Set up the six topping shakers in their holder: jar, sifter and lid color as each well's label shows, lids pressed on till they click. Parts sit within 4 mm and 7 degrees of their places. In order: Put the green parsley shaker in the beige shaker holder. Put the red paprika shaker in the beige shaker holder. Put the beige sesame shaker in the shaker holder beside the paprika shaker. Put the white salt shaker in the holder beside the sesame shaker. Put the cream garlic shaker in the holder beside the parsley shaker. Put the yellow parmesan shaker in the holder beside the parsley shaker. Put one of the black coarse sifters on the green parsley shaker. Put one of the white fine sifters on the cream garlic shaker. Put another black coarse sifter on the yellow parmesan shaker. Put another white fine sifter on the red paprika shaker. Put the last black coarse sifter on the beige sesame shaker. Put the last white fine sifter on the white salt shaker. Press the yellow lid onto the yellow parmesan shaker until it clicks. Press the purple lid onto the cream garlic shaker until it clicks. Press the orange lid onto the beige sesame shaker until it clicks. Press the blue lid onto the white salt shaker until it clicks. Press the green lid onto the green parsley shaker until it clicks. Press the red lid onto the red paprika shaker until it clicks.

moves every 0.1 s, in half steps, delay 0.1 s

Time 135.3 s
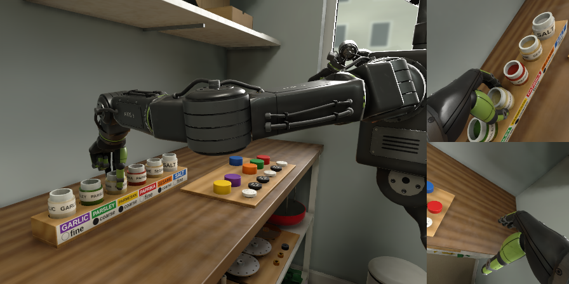C512 R606521564500600500430500571096t515488623i521606624m504606625r487607622l472604602e691504534 L439567434500600500552500415046t516486624i524425625m506425626r490457556l478458551e502516357

L501492497t500504500i500495500m500495500
L502486499t500508500i500490500m500489500r500500503l500502503
L504470501t500505500i500492500m500492500r500501504l500501503
L510454503500502500500t500502500r500502507l501502505
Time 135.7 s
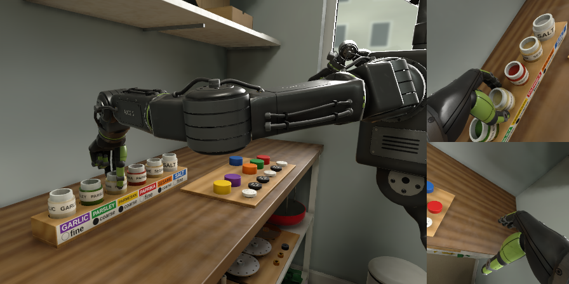C512 R606521564500600500430500571096t515488623i521606624m504606625r487607622l472604602e691504534 L439565434500600500552500415059t516491624i524417625m506417626r490457557l478459552e502515357

L530442508500504500500i500499500r500501504l500501502
L553438518500506500500r500499503l500500502
L574458525500508500500m500501500r500500502l501501503
L592486531500512500500
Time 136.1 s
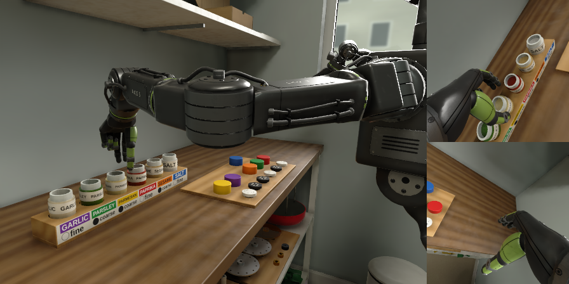C512 R606521564500600500430500571096t515488623i521606624m504606625r487607622l472604602e691504534 L450553438500600500549500413062t515492624i524415625m506415626r490458563l478460556e503512354

L599506533500512500500r500500502l501501503
L599518533500512500500r500500502
L596522532499512498500r500501501l500500501
L598522531499512498500r500501501
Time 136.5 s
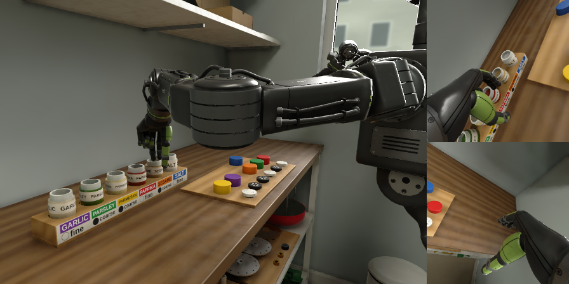C512 R606521564500600500430500571096t515488623i521606624m504606625r487607622l472604602e691504534 L471556445500600500540500408062t515492624i524415625m506415626r490459566l479461559e504512351

L598524531502512499500e498504507
L599522533502512499500e495504510
L597520534500512500500e491510518
L596522532500512500500e490516525
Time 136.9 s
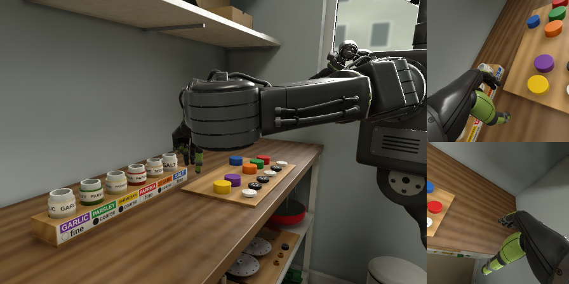C512 R606521564500600500430500571096t515488623i521606624m504606625r487607622l472604602e691504534 L493561453499600500532500405062t515492624i524415625m506415626r490460566l479461559e503514353

L596524532499512498500e488520532
L596522532499510498500e486522539
L596522532500512500500
L596522532500512500500
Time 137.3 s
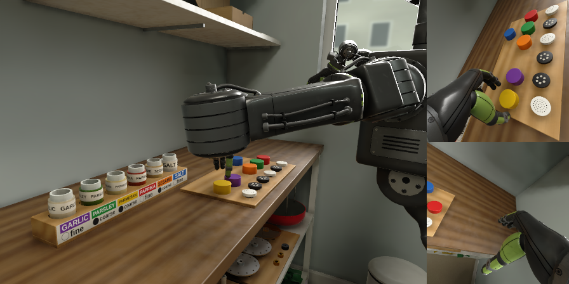C512 R606521565500600500430500571096t515488623i521606624m504606625r487607622l472604602e691504534 L514566460500600500523500403062t515492624i524415625m506415626r490460566l479461559e500519362

L586520529500510500500
L576516524500508500500
L557512518500508500500
L540508511
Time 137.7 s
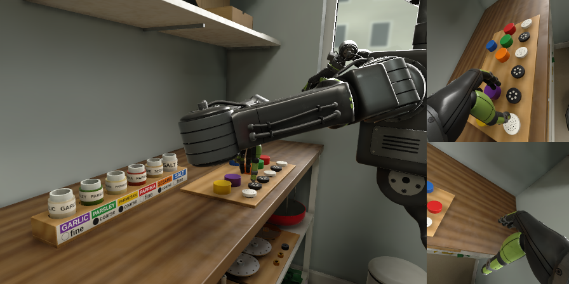C512 R606521565500600500430500571096t515488623i521606624m504606625r487607622l472604602e691504534 L529570466500600500517500401062t515492624i524415625m506415626r490460566l479461559e499524372

L520504503502502499500
hold
hold
hold
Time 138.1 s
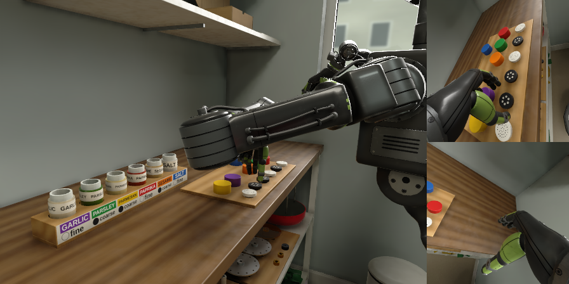C512 R606521565500600500430500571096t515488623i521606624m504606625r487607622l472604602e691504534 L533571467500600500516500401062t515492624i524415625m506415626r490460566l479461559e499527376

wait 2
L497498497
hold
L499500496
hold
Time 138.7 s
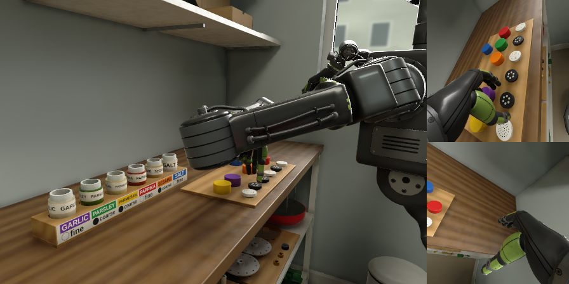C512 R606521565500600500430500571096t515488623i521606624m504606625r487607622l472604602e691504534 L533571467500600500516500401062t515492624i524415625m506415626r490460566l479461559e499527375

hold
hold
L499510498t500495500i500505500m500505500
L500522500500502500500
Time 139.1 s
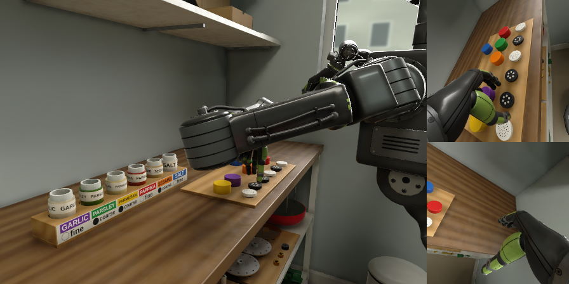C512 R606521565500600500430500571096t515488623i521606624m504606625r487607622l472604602e691504534 L533572467500600500516500401061t515492624i524415625m506415626r490460566l479461559e499527375

L502526499t499495500i500505500m500505500
L501524497t499496500i500505500m500506500
L499518498t500496500i500505500m500506500
L501512497t500496500i500505500m500506500
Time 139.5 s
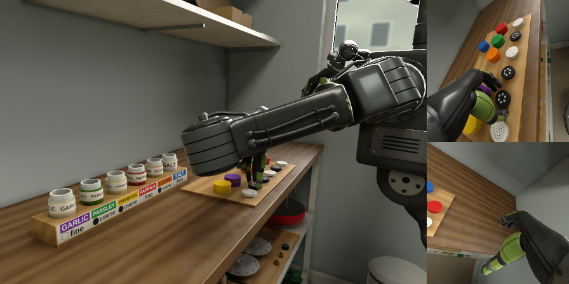C512 R606521565500600500430500571096t515488623i521606624m504606625r487607622l472604602e691504534 L533578467500600500515500401046t515485624i524423625m506424626r490460566l479461559e500530375

Lt500496500i500505500m500506500
Lt500496500i500505500m500506500
L499498498t500496500i500505500m500506500
Lt500495500i500505500m500503500
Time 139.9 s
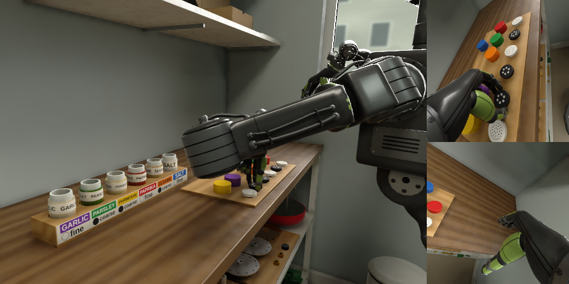C512 R606521565500600500430500571096t515488623i521606624m504606625r487607622l472604602e691504534 L533578467500600500515500401037t515482625i524429626m506430626r490460566l479461559e500530374

Lt500499500i500501500m500502499
L499496496t500493499i499503499m500504498r500500499
L496478495t501486497i499506498m500507497r500500497l500500498
L487460492500498500500t501481496i499508498m500509497l501500497
L461454480500496500500r500500497
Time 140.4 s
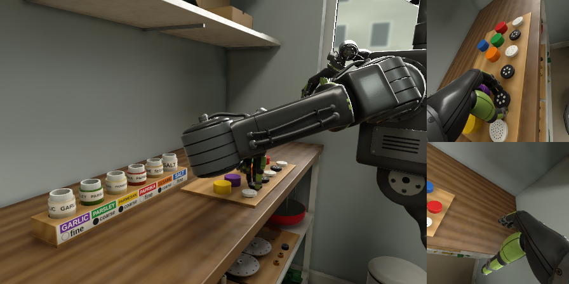C512 R606521565500600500430500571096t515488623i521606624m504606625r487607622l472604602e691504534 L532577467500600500515500401035t515481625i524430625m506432625r490460565l479461559e500529374

L435456466500496500500t501482496i499509498m500510497r500500497l501499497
L420464458500494500500r500500497
L412472455500494500500r500500497l500500498
L407478452500494500500r500500497l500500498
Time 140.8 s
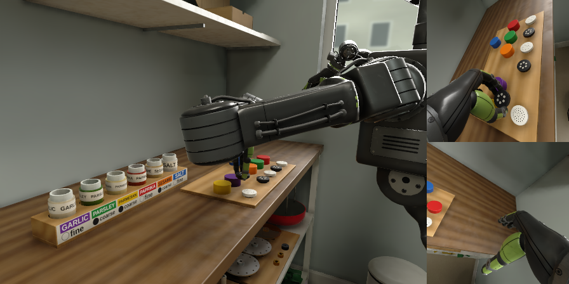C512 R606521565500600500430500571096t515488623i521606624m504606625r487607622l472604602e691504534 L517567460500600500519500402034t515480624i524430625m507432625r490460561l479460555e501519360

L408480454500492500500
L408480454500492500500
L407480452500492500500r499499498l500499498
L407480452500494500500
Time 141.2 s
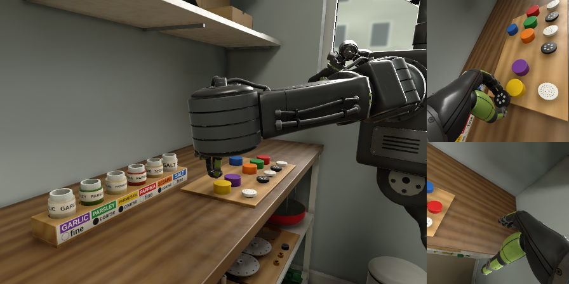C512 R606521565500600500430500571096t515488623i521606624m504606625r487607622l472604602e691504534 L496563450500600500524500403034t515480624i524430625m507432625r491460558l479460553e506513349

L409480453501494502500
L409480453501492502500r500499499l500499499
L409482453500492500500
L408480454500494500500
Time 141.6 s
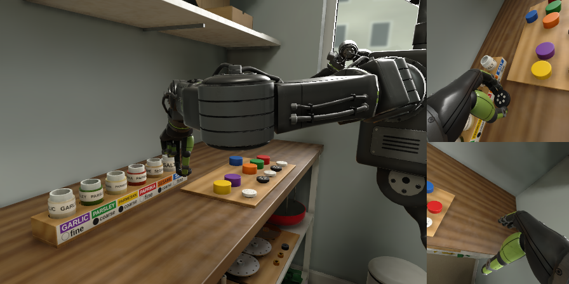C512 R606521564500600500430500571096t515488623i521606624m504606625r487607622l472604602e691504534 L478560441500600500529500404034t515480624i524430625m507432625r490459557l478459551e508511345

L409480453498494501500t502482496r500498499e497494503
L409482453498492501500e493490509
L409480453501492502500e491500516
L412480455501494502500e490504519
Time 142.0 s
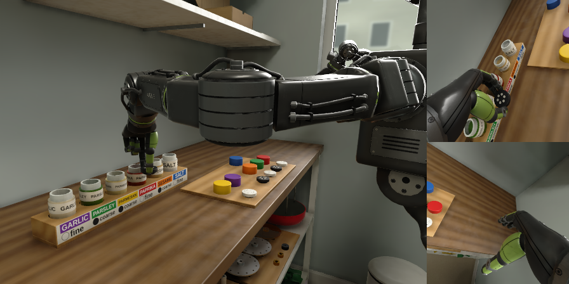C512 R606521564500600500430500571096t515488623i521606624m504606625r487607622l472604602e691504534 L455555429500600500535499406034t515480624i524430625m507432625r490457556l478459551e507510346

L415486456500494500500
L418488459500494500500
L428494464499494503500
L448500474499496503500
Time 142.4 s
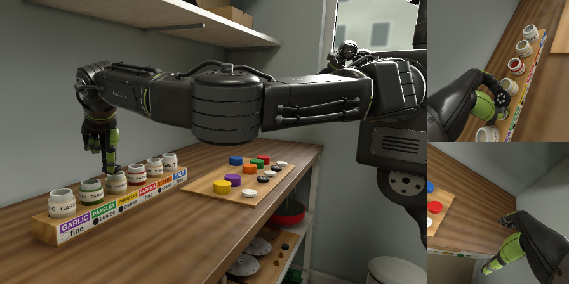C512 R606521564500600500430500571096t515488623i521606624m504606625r487607622l472604602e691504534 L436553420501600500539500408034t516480624i524430625m507432625r490457556l478459551e503511354

L468506482
L487504492501498502500
L499500496
hold
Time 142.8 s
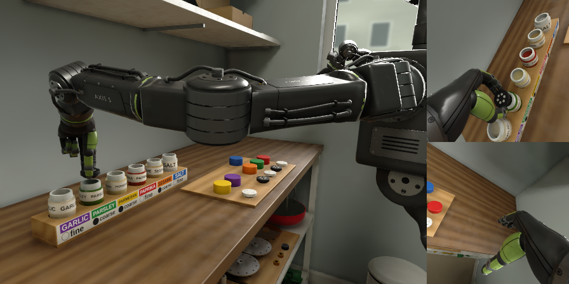C512 R606521564500600500430500571096t515488623i521606624m504606625r487607622l472604602e691504534 L429554417500600500540500408034t516480624i524430625m507432625r490457556l478459551e502512356

L502498499
hold
hold
L500504500
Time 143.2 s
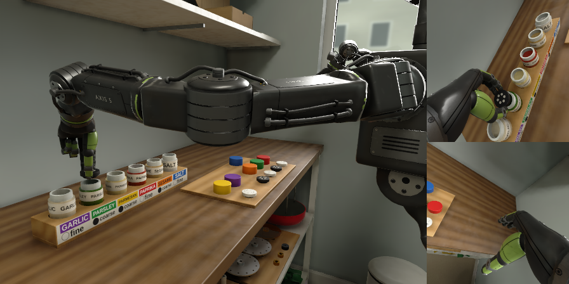C512 R606521564500600500430500571096t515488623i521606624m504606625r487607622l472604602e691504534 L429554417500600500540500409034t516480624i524430625m507432625r490457556l478459551e502512356

L501512502
L501514502
L500514500
L502512499
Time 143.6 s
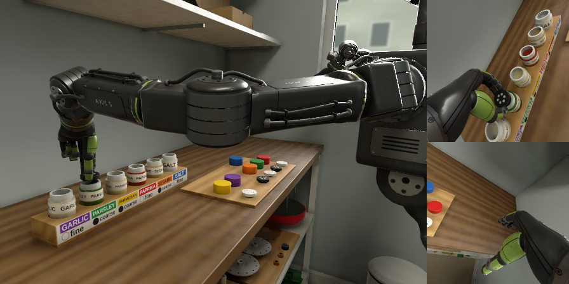C512 R606521564500600500430500571096t515488623i521606624m504606625r487607622l472604602e691504534 L429557417500600500541500409034t516480624i524430625m507432625r490457556l478459551e502513357

L503508501
L502502499
hold
hold
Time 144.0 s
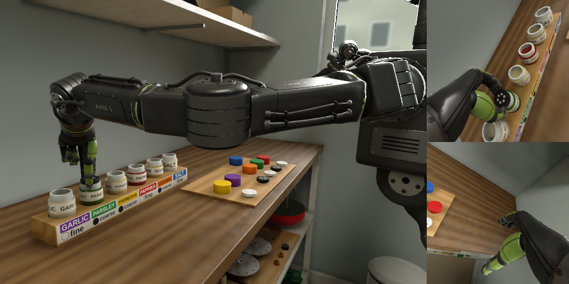C512 R606521564500600500430500571096t515488623i521606624m504606625r487607622l472604602e691504534 L429559417500600500540500409034t516480624i524430625m507432625r490457556l478459551e502513357

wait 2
L504500499
hold
L504498499
hold
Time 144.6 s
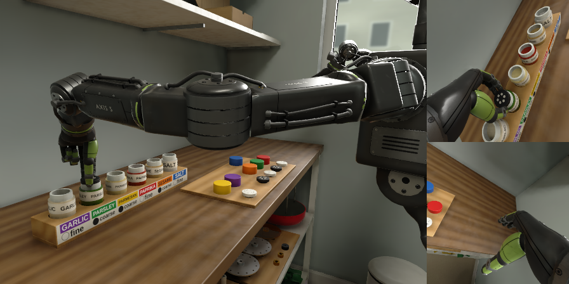C512 R606521564500600500430500571096t515488623i521606624m504606625r487607622l472604602e691504534 L429559417500600500540500409034t516480624i524430625m507432625r490457556l478459551e502513357

hold
Lt500486497i499507499m499507498
Lt500495500i500502500m500502500
L502496499t500501500i500499500m500499500
Lt500503500i500497500m501497500
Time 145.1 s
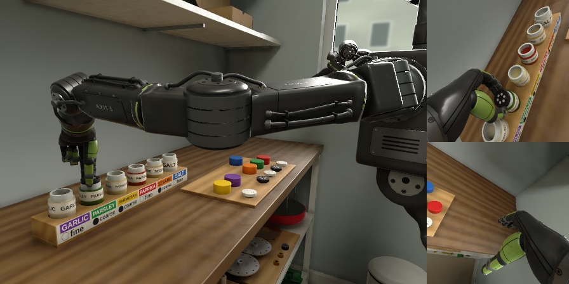C512 R606521564500600500430500571096t515488623i521606624m504606625r487607622l472604602e691504534 L429559417500600500540500409035t515481625i524429625m506431626r490457556l478459551e502513357

L502492499t500505500i500495500m500495500
L504486501t500513500i500486500m500482499r500502504l500500503
L514476504500502500500t500509500i500489500m500486499l500501503
L529470509500504500500t500505500r500502507l501502506
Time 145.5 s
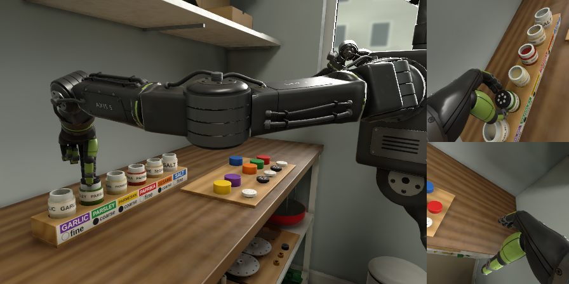C512 R606521564500600500430500571096t515488623i521606624m504606625r487607622l472604602e691504534 L430557417500600500540500408055t515490625i524419626m507419626r490458558l478459552e502513356

L555476517500508500500r500500504l500501503
L577490526500512500500r500500504
L591502530500514500500l500500502
L596512532499514498500r500500502
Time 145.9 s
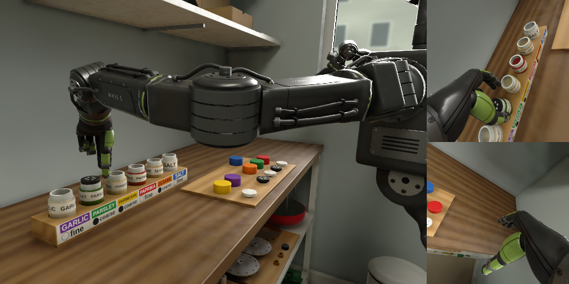C512 R606521564500600500430500571096t515488623i521606624m504606625r487607622l472604602e691504534 L443554422499600500534500406061t515492625i524416625m507415625r490459563l478460556e506511348

L596516532499514498500r500500502
L597518534502514499500l500500501
L597518534502516499500r500501501l501500501
L596518532499516498500
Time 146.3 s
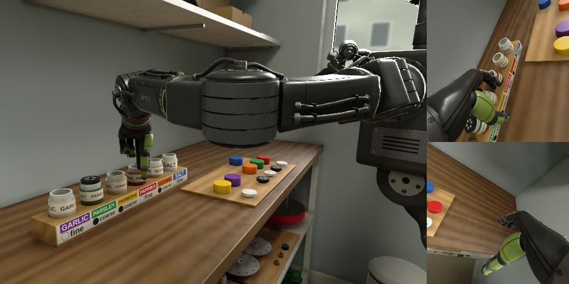C512 R606521564500600500430500571096t515488623i521606624m504606625r487607622l472604602e691504534 L461557428499600500525500403061t515492625i524416625m507415625r490459565l478460558e509510343

L596518532499514498500
L596520532500514500500l500501501
L596518532500516500500
L594518533502516499500
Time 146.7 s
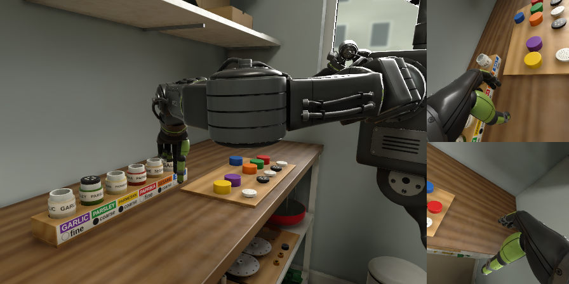C512 R606521564500600500430500571096t515488623i521606624m504606625r487607622l472604602e691504534 L482562436500600499514500401061t515492625i524416625m507415625r490460566l479461559e510510341

L594518533502514499500e491504512
L594518533500514500500e488508519
L594518533500514500500e484514527
L595520530499514498500
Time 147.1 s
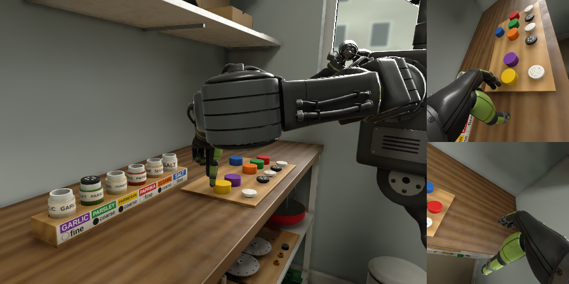C512 R606521564500600500430500571096t515488623i521606624m504606625r487607622l472604602e691504534 L506567444499600500501500400061t515492625i524416625m507415625r490460566l479461560e507512346

L586516527499514498500
L574514525500512500500
L555510519502508499500
L537506510502506499500
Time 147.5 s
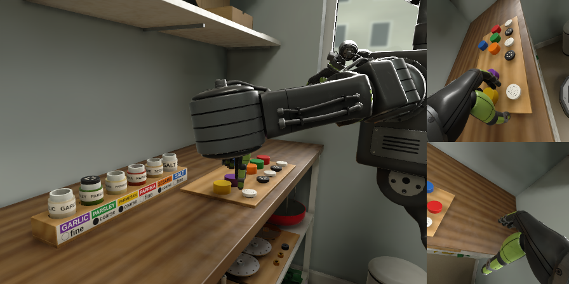C512 R606521565500600500430500571096t515488623i521606624m504606625r487607622l472604602e691504534 L523570451500600500491500400061t515492625i524416625m507415625r490460566l479461560e504517353

L518502504
hold
hold
hold
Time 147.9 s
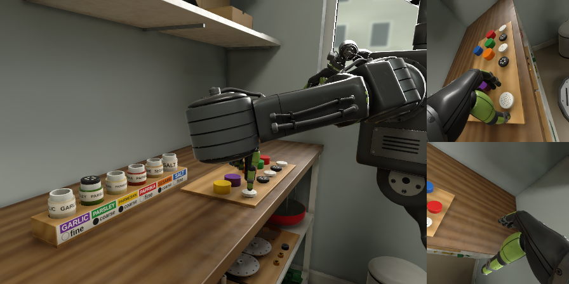C512 R606521565500600500430500571096t515488623i521606624m504606625r487607622l472604602e691504534 L527571452500600500489500401061t515492625i524416625m507415625r490460566l479461560e503518355

hold
hold
hold
L499498498
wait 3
L501510497t500496500i500505500m499505500
L502522499
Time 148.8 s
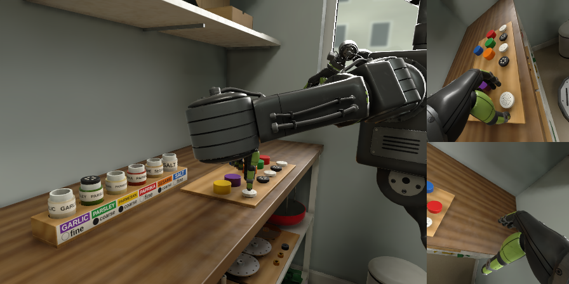C512 R606521565500600500430500571096t515488623i521606624m504606625r487607622l472604602e691504534 L526572452500600500489500401060t515491625i524417625m507416625r490460566l479461560e503519354

L504526499t500496500i500505500m500505500
L502524499t500496500i500505500m500505500
L501518497t500496500i500505500m500505500
L501510497t500496500i500505500m500505500
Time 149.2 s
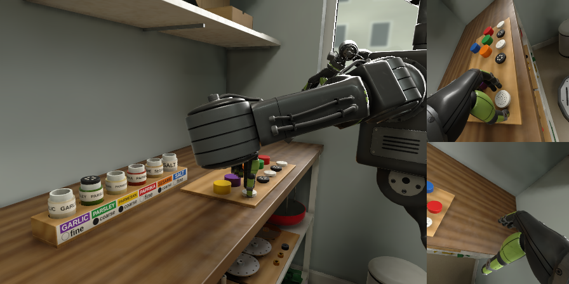C512 R606521565500600500430500571096t515488623i521606624m504606625r487607622l472604602e691504534 L527578452500600500489500401048t515486625i524424626m506423625r490460566l479461560e504521355

L499504498t500496500i500506500m500504500
Lt500496500i500506500m500504500
Lt500495500i500506500m500504500
Lt500495500i500506500m500504501
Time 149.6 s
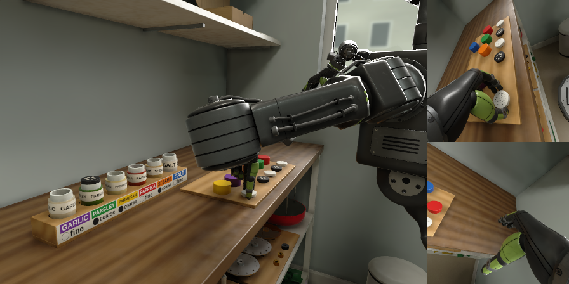C512 R606521565500600500430500571096t515488623i521606624m504606625r487607622l472604602e691504534 L527578452500600500489500401038t515482625i524430626m506428625r490460566l479461560e504521355

Lt499500500i499501500m500504501
L501496497m500505500
L499480496t500495499i499504499m500502499
L489462493500498500500t501487498i500507498m500503498r500500498l500499498
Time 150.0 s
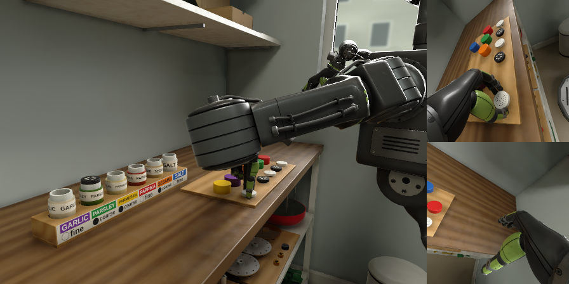C512 R606521565500600500430500571096t515488623i521606624m504606625r487607622l472604602e691504534 L526577452500600500489500401037t515483625i524431626m506431626r490460566l479461560e504520355

L466456480500492500500t501483497i499509498m500504498r500500497l501500497
L442456467498488501500m500505498r500500497l501499497
L425462461500484500500t502485497r500500497l501499497
L418472459500482500500r500500497
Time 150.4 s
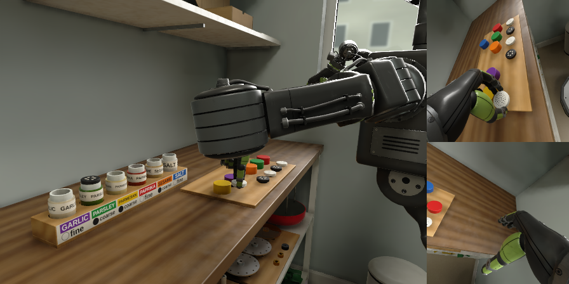C512 R606521565500600500430500571096t515488623i521606624m504606625r487607622l472604602e691504534 L515568446500600500498500400034t514481624i524431626m506431625r490460562l479460556e507514347

L413476456500482500500r500500497l500500498
L413478456500482500500r500500497l500500498
L412480455500480500500
L412480455500480500500t502486498r500499497l500499498
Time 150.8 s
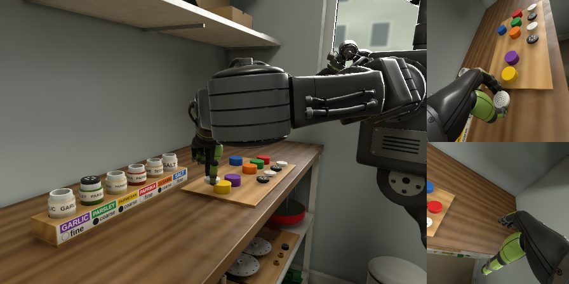C512 R606521564500600500430500571096t515488623i521606624m504606625r487607622l472604602e691504534 L498564438500600500510500401034t515480624i524431626m506431625r490460559l479460554e511510340

L415482456500482500500
L413482456501482502500
L413480456499480503500r499499499l500499499
L415480456498480501500
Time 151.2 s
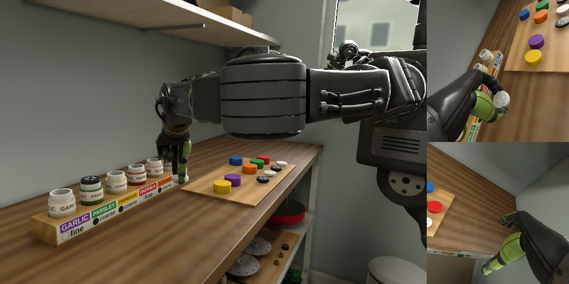C512 R606521564500600500430500571096t515488623i521606624m504606625r487607622l472604602e691504534 L478560428500600500525500403034t515481625i524431626m506431625r490459557l479459552e514507336

L413480456500480500500
L415480456500482500500r500499499l500500499
L415482456500482500500
L415482458501482502500
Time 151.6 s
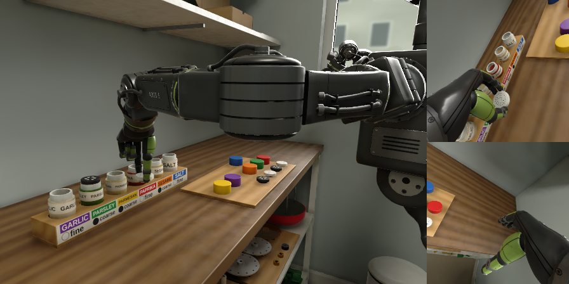C512 R606521564500600500430500571096t515488623i521606624m504606625r487607622l472604602e691504534 L456556417501600500540500409034t515481625i524431626m506431625r490458556l478458551e513507338

L415480456499482503500t502485497i499509498r500499500
L413480456499480503500t502483496i499510497m500506498
L415482458500480500500t502485497i499509498e477506531
L418486459500482500500t502484496i499510497e477502536
